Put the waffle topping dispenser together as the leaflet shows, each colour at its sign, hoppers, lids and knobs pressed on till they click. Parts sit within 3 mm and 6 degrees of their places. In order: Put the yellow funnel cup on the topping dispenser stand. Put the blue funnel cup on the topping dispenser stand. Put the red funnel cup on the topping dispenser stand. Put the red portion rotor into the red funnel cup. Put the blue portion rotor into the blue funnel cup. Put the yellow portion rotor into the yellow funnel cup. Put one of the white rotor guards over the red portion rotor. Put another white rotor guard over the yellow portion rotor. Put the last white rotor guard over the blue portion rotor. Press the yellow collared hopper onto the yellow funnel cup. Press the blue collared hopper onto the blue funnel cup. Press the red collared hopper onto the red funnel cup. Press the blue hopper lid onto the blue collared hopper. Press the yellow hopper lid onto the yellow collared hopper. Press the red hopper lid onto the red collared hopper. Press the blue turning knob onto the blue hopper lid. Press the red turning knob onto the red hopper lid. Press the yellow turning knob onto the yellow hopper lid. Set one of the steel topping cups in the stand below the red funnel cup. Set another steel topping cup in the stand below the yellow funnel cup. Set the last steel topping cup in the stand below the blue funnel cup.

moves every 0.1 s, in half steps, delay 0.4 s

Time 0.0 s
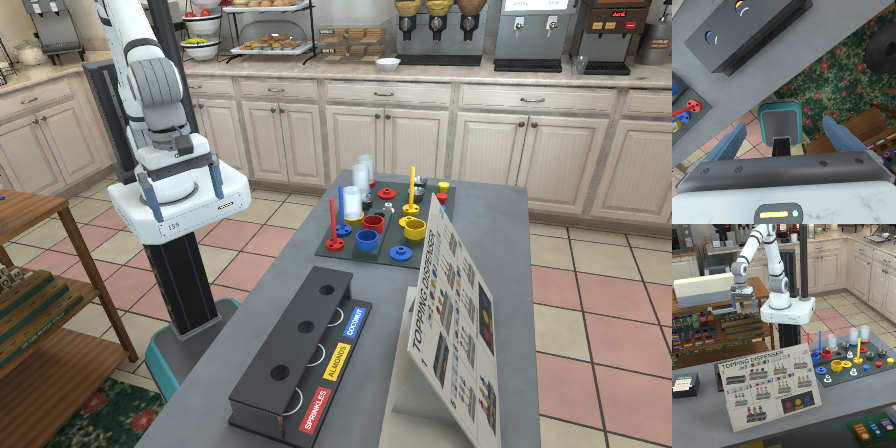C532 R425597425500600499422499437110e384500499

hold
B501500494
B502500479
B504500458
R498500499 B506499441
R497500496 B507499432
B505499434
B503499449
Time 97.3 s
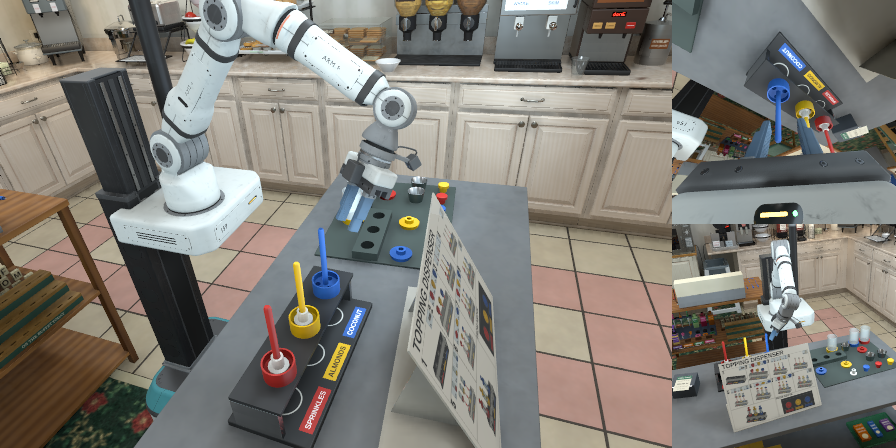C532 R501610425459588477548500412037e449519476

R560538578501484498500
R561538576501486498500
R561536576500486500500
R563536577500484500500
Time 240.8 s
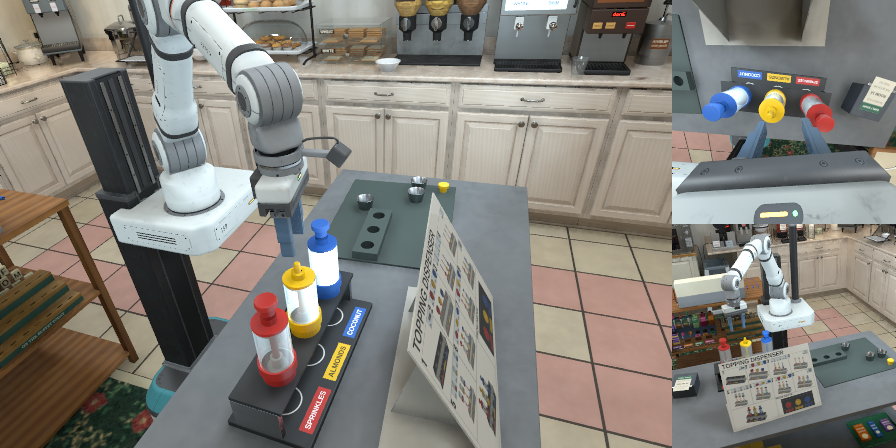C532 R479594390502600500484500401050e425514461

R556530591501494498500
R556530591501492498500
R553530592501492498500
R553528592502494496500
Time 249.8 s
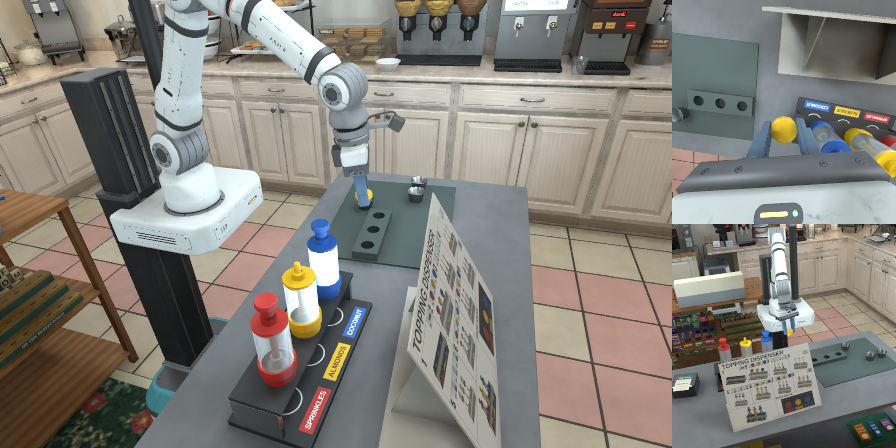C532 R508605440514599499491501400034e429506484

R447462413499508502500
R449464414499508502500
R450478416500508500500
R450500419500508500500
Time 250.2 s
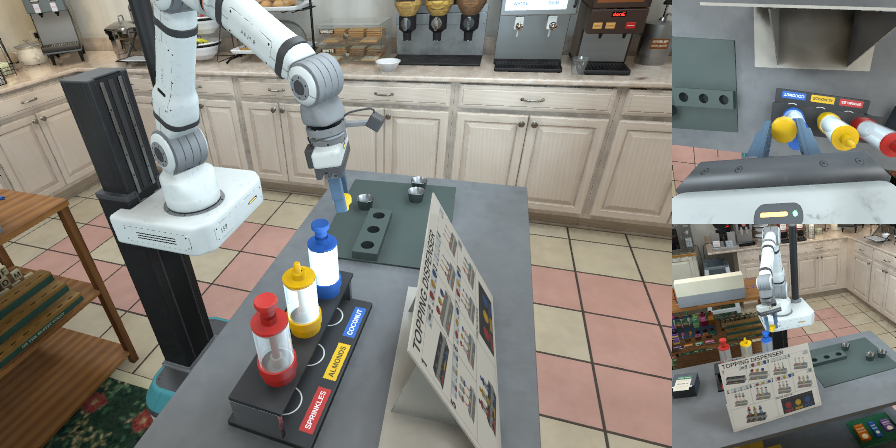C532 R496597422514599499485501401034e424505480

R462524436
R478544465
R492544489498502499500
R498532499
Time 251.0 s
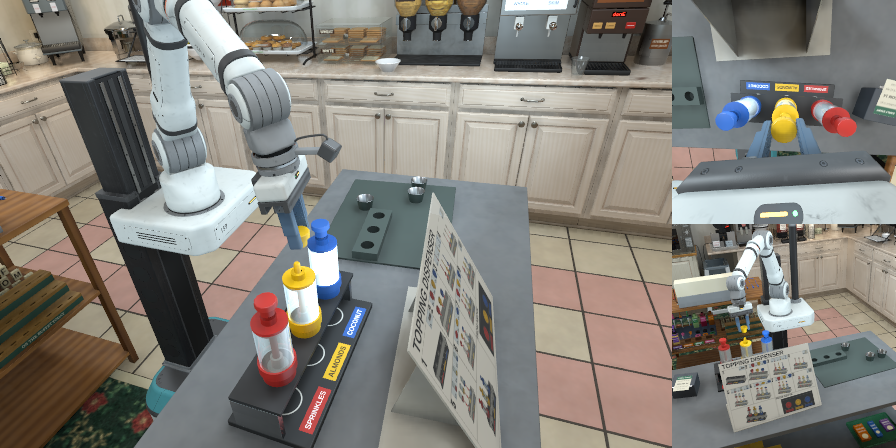C532 R480598394514599497477500403034e421509467

hold
hold
hold
R489512503
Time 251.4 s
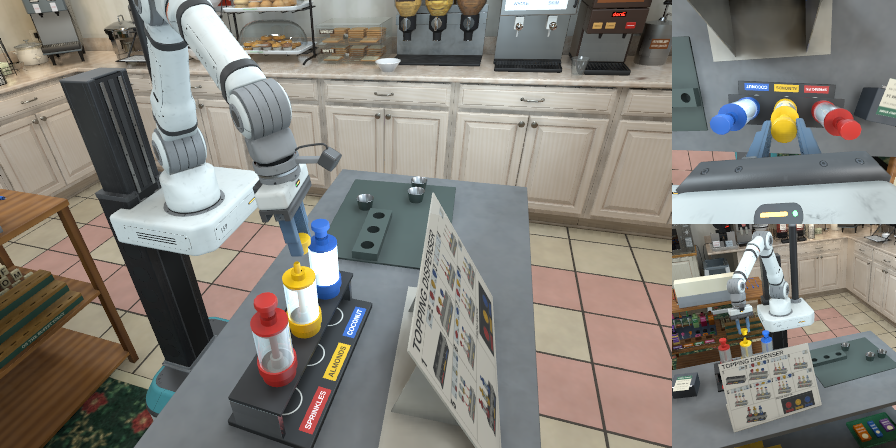C532 R480600394514599497477500403034e422509467

R480526507
R483530507
R492526502
R498520499
R500516500
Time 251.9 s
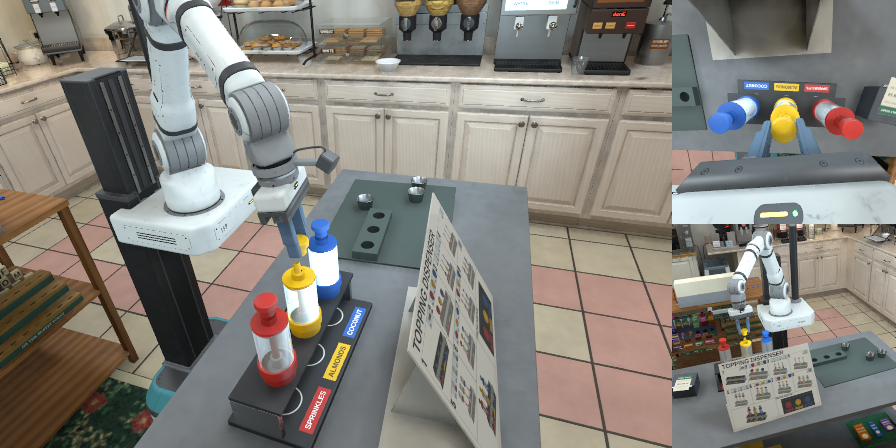C532 R478602395514599497477500403034e421509467

R500512500
R500512500
R500512500
R499512502
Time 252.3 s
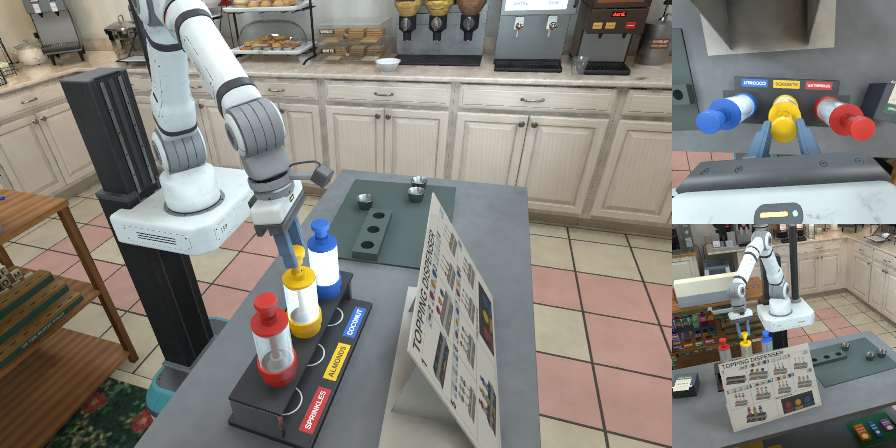C532 R477607395514599497477500403034e421510466

hold
R499506502
hold
hold
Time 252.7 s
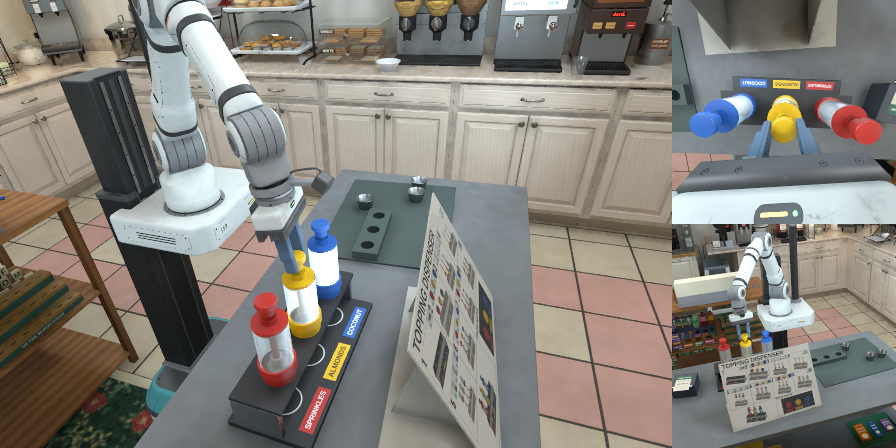C532 R477610395514599497477500403034e422510465

hold
R500514500
R500520500
R500528500
R500534500
R501536503
R501538503503500504500
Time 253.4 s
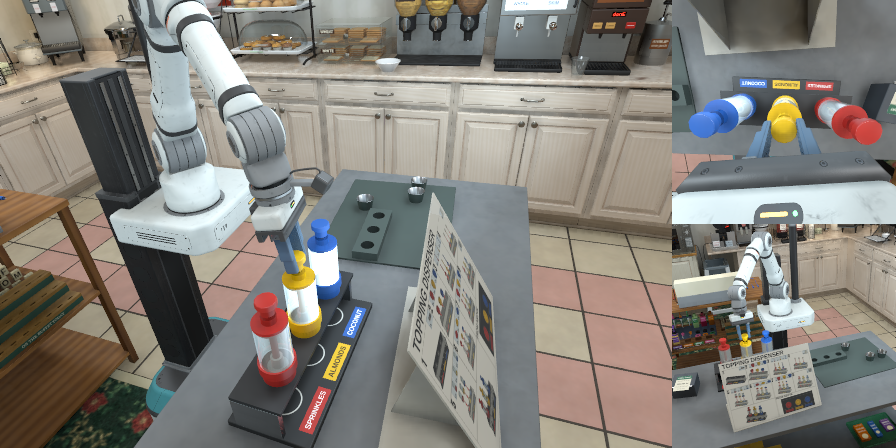C532 R477610395514599496477500403034e422510465

hold
R499536502
R499528502
R499520502
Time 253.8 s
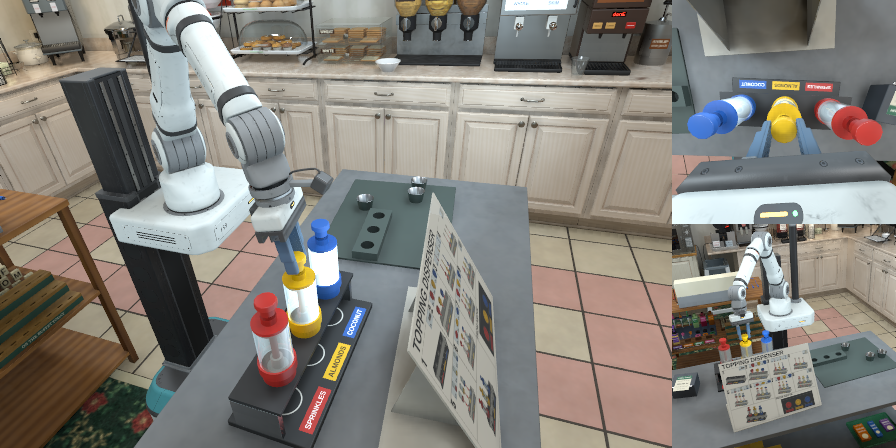C532 R477610395515599496477499403034e422510465

R499512502
R497506501
R497504501
hold
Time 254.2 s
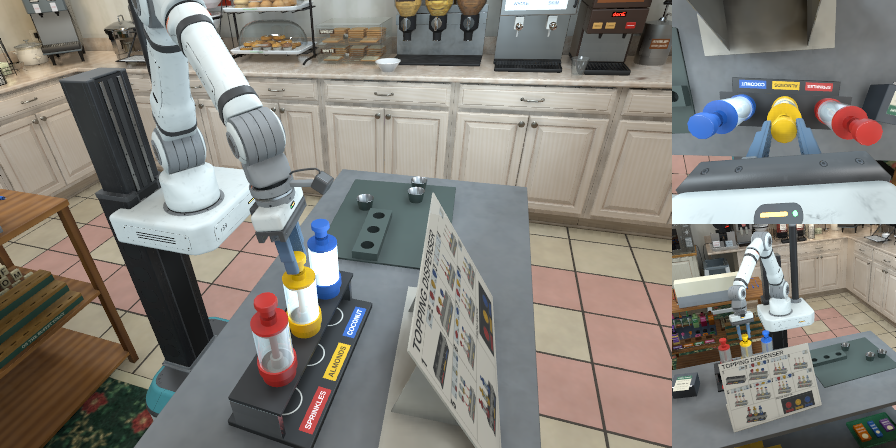C532 R477610395515599496477500403034e422510465

R499504502
hold
hold
R499504502502500501535
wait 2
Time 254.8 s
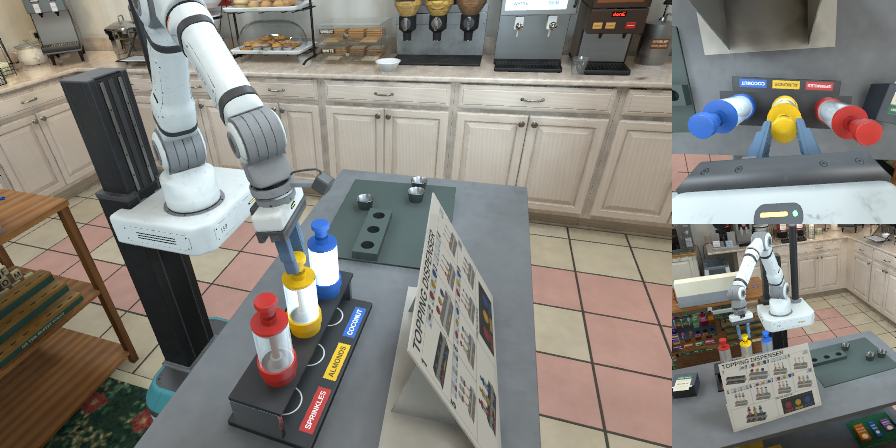C532 R477610395514599496477500403034e422510465

hold
hold
hold
hold
hold
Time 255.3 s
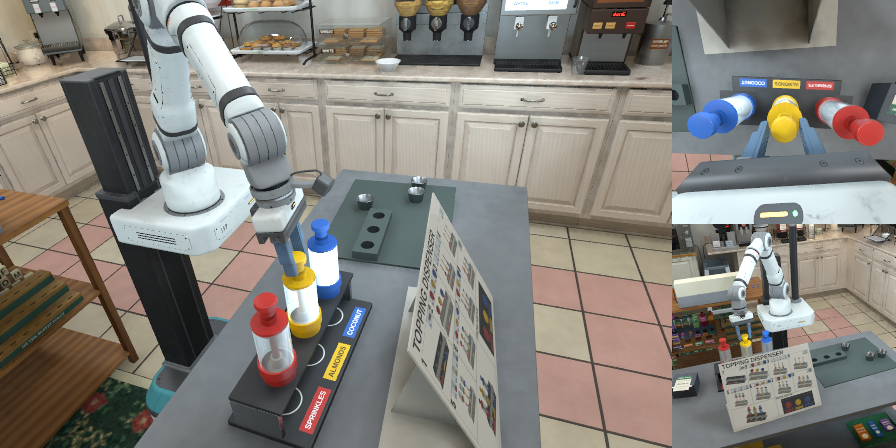C532 R477611395514599497477500403047e422510465

R500486500
R500464500
R502438505500502500500
R509418514498506499500
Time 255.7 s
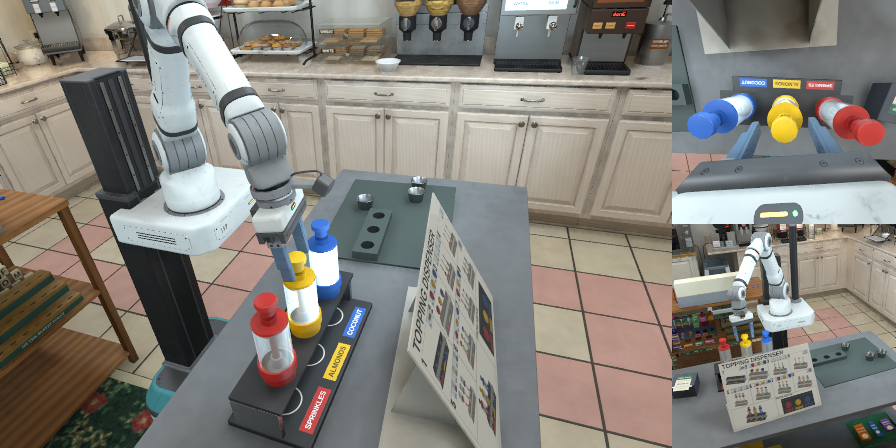C532 R477611395514599497477500403069e422511465

R520422535498514499500
R534448564498522499500
R544482583499530497500
R548510587499532497500
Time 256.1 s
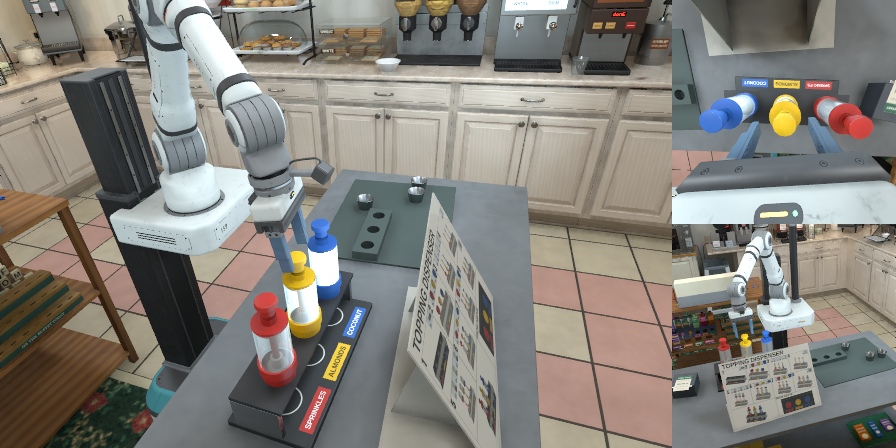C532 R477606395514599497476500403069e421509467

R548526589499534497500
R548532589499534497500
R548532589499534497500
R546530588499532497500
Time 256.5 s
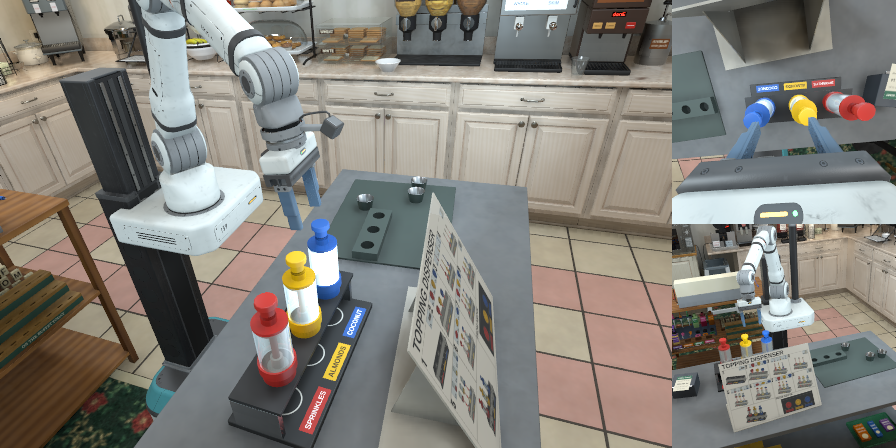C532 R483592408514599493461499408069e418504478

R546530588499532497500
R547532591499534497500
R548532589497534496500
R546532588497534496500
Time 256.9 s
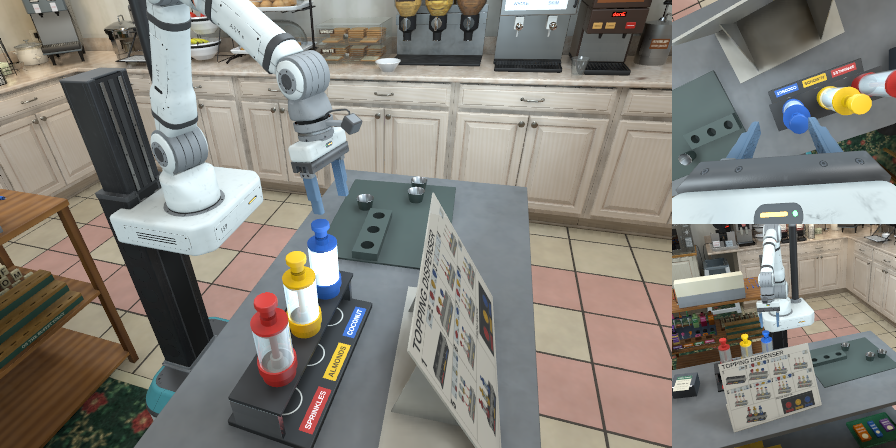C532 R494598427514598488440499420069e420503486

R546530588498534499500
R546532588498534499500
R546532588498534499500
R545532590496534498500
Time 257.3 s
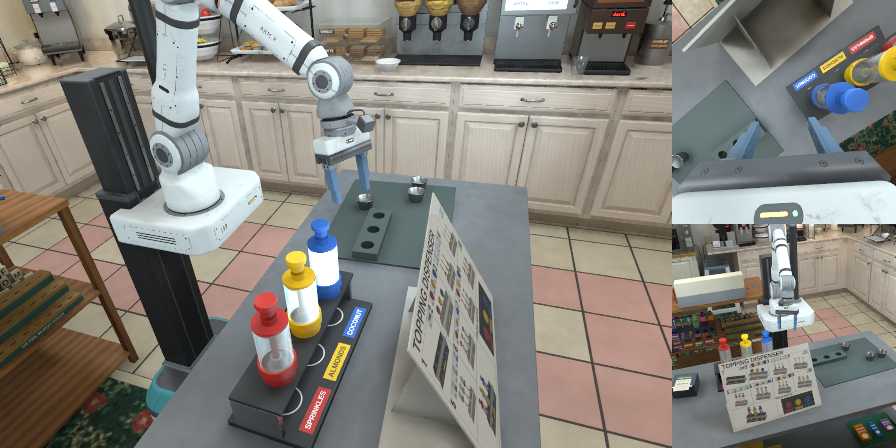C532 R504605446513598483422499437069e424503491

R545532590496532498500
R546532588498532499500
R546530588498534499500
R546532588496534498500
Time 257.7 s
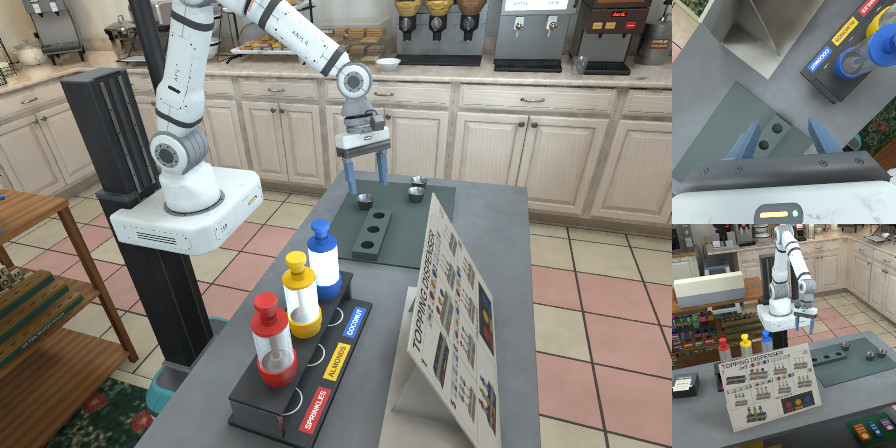C532 R514612465509597478409499458069e433505496

R545532590496534498500
R545532590498534499500
R546532588498532499500
R546532588497532501500
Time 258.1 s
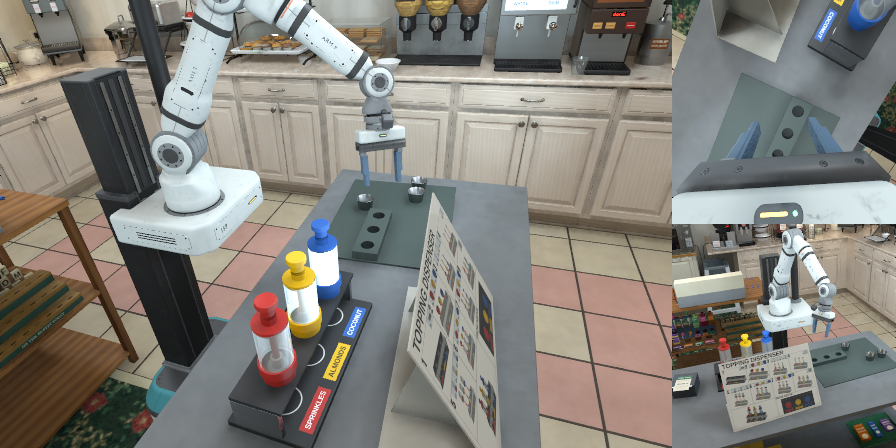C532 R524618484504597474402499482069e444511503

R545530590497534501500
R545532590497534501500
R545532590497532501500
R545532590497532501500
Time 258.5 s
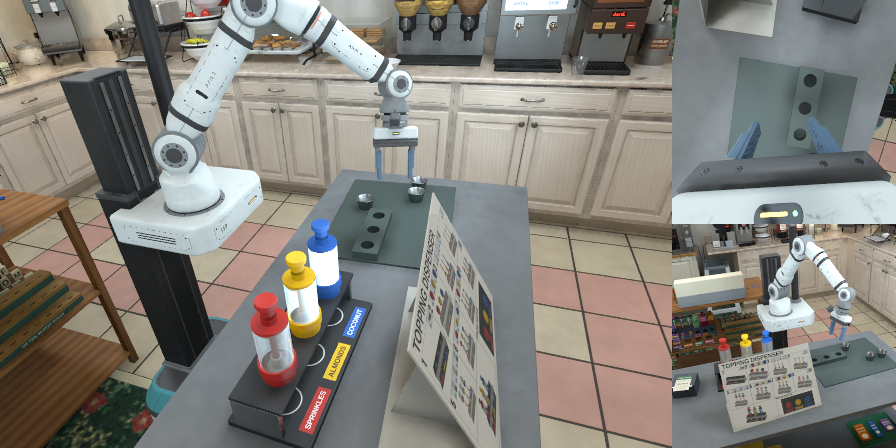C532 R534625503498596472400500507069e457519512

R545534590497532501500
R543536589496532500500
R539548580497528501500
R532564563497524501500
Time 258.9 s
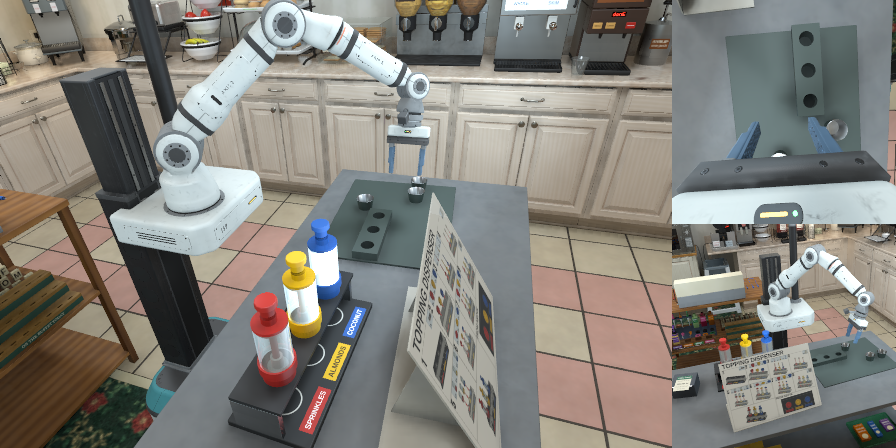C532 R543632522490595471405499531069e469533522

R521570541498516499500
R510560519500508500500
R502538508
hold
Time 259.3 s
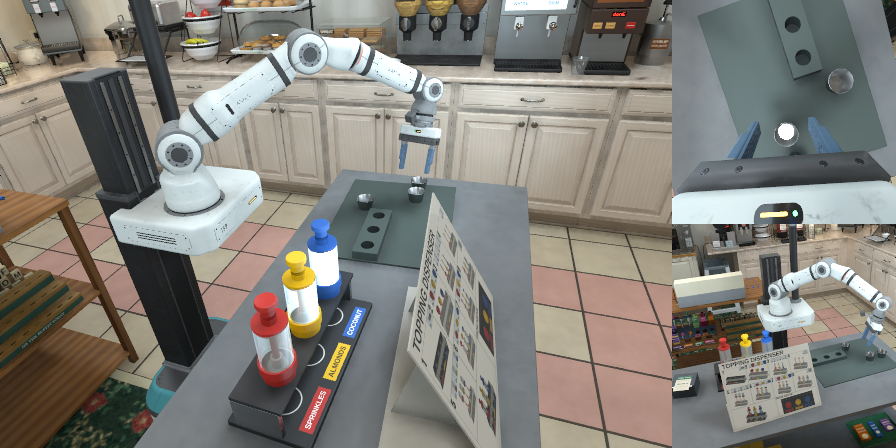C532 R552640541482594472415500552069e480552532

R500504500
hold
hold
hold
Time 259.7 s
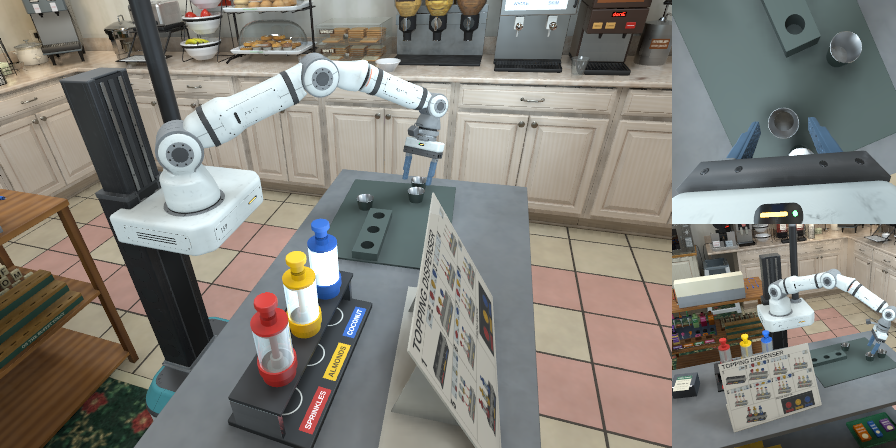C532 R555653547479594472419500559069e485566536

R501520498
R504542497
R504550497
R501542498
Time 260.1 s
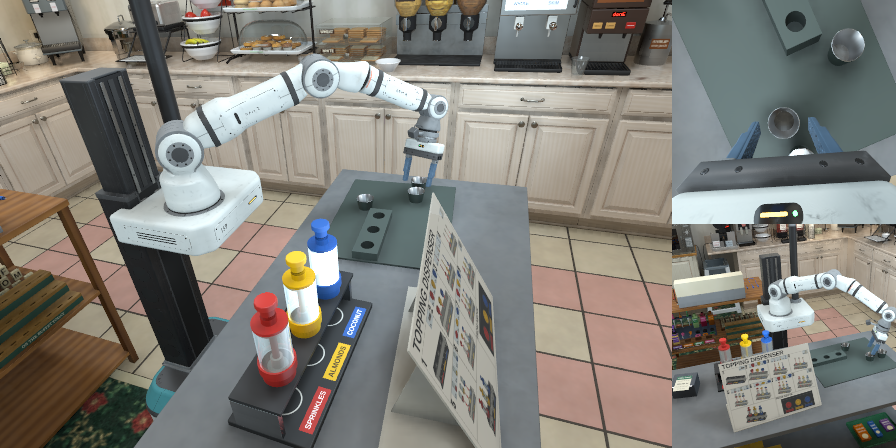C532 R555653547480594473419500559069e485566536

R498524499
hold
hold
hold
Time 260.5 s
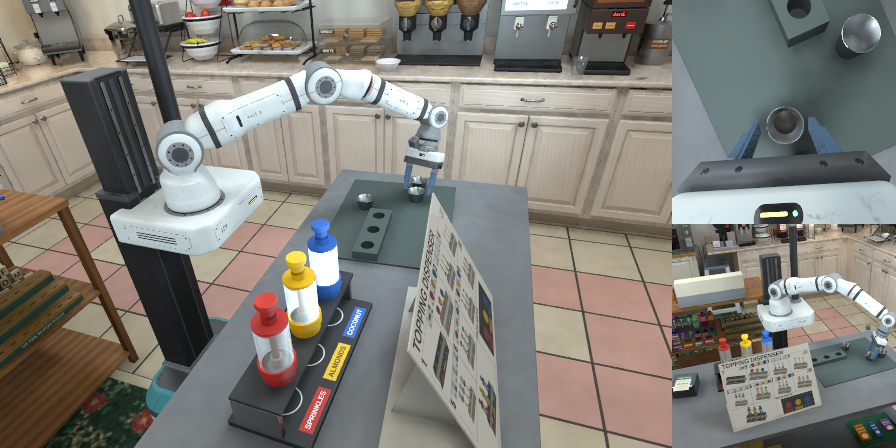C532 R556661546479594473419499559069e486570536

hold
hold
R500500500500500500478
hold
hold
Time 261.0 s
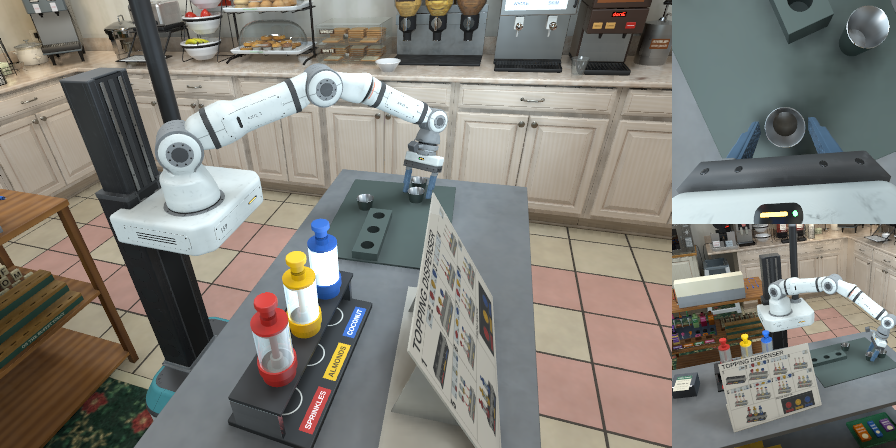C532 R556663546480594473419500559069e487572536

hold
hold
hold
hold
hold
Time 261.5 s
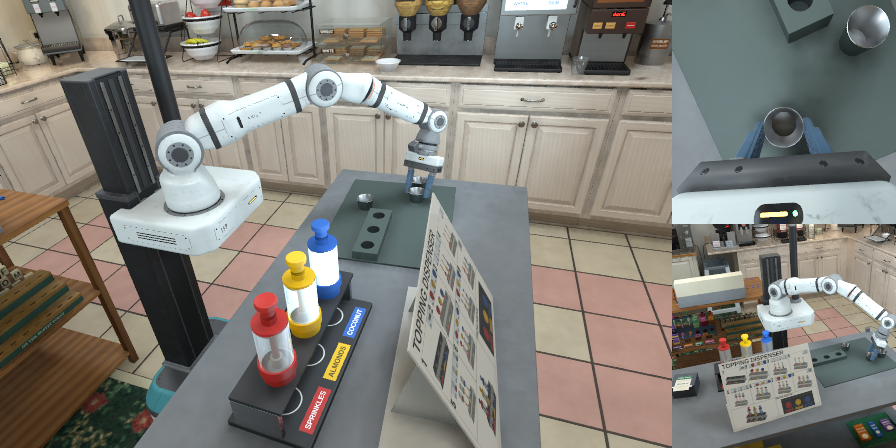C532 R556663546480594473419500559053e487572536

R500474500
R497450496
R491428479501504498500
R482424457501510498500
R473438431501514498500
R465460413499518497500
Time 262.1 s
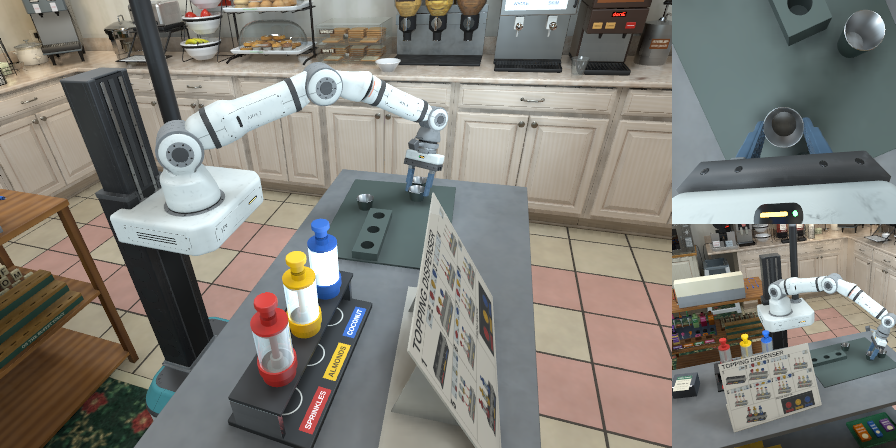C532 R556660546480594473419500559052e486571536

R461474404499520497500
R462478402501520498500
R462478402501520498500
R462478402499520497500
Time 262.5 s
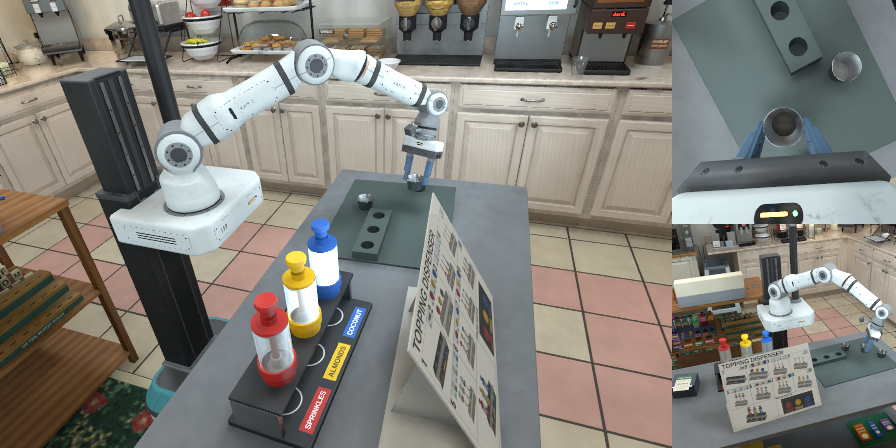C532 R552647535479595475424501565052e482556530

R461480404499520497500
R461480404502520496500
R462480402502520496500
R462478402499520497500
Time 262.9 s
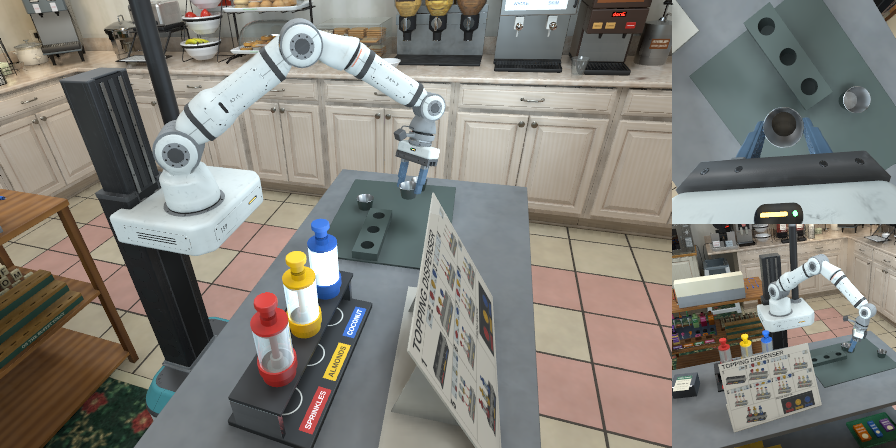C532 R544643517478595478433501574052e477542518

R462480402499520497500
R462480402501520498500
R462480402501520498500
R462480402499520497500
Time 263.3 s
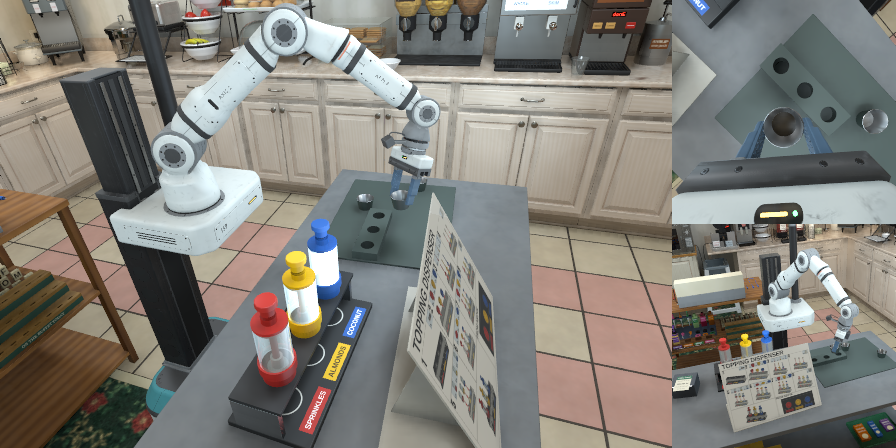C532 R535638493478596483446503584052e471533506

R461480404500520496500
R461478404500520496500
R463480403501520498500
R464480401501518498500
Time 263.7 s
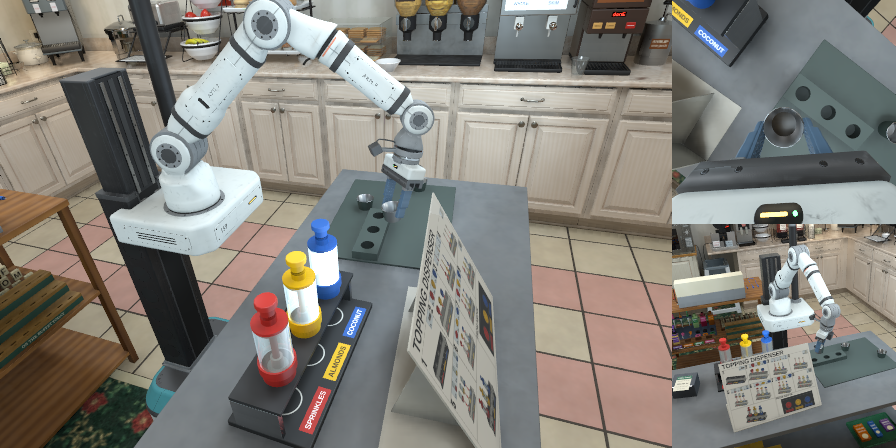C532 R527634472477596487460503592052e465527495

R464480401499518497500
R462480402499520497500
R461480404499520497500
R462480402500520496500
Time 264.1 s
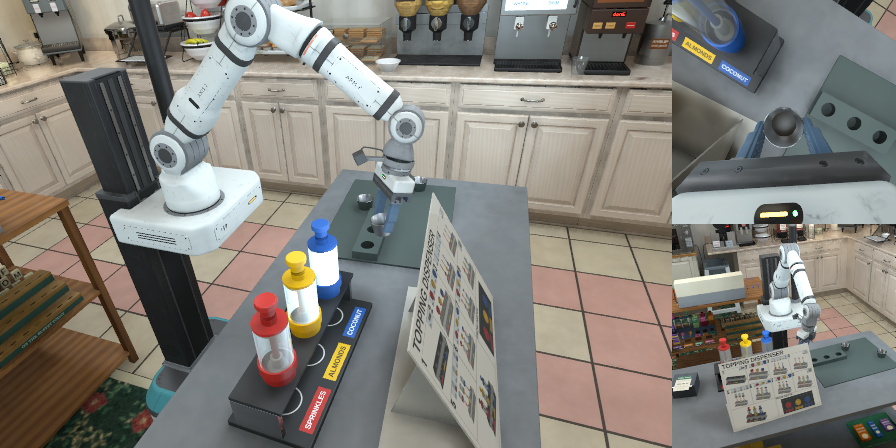C532 R519630451478597491474503597052e458524484

R462480402500520496500
R463480403501520498500
R463482403501520498500
R464482401499520497500
